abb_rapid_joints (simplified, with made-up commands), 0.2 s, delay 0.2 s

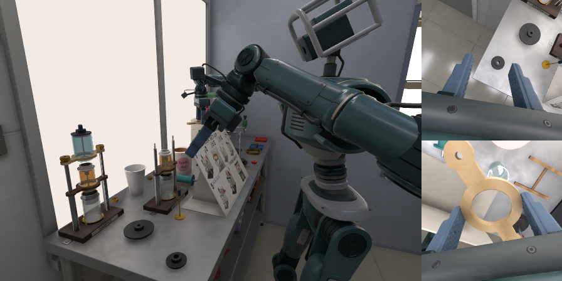R joints 117 57 -113 84 -76 92 2, 499 -373 299, 0 -1 -100, 39 -92 1, 74. L joints 82 82 -55 130 -100 87 47, 420 333 366, 58 1 -81, 1 -100 0, 48. Torso joints 493. Base. Camera 340 812 508, 9 -96 -26, -100 -9 0
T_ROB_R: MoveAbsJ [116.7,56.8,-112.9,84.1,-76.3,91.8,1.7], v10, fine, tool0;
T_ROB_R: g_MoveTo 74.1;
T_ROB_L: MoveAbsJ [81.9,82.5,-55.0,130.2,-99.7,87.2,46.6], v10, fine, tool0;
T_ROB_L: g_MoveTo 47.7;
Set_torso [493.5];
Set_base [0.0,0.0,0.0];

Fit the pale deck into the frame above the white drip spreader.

T_ROB_R: MoveAbsJ [119.1,53.0,-112.8,83.6,-73.3,93.1,2.0], v80, fine, tool0;
T_ROB_R: g_MoveTo 64.2;
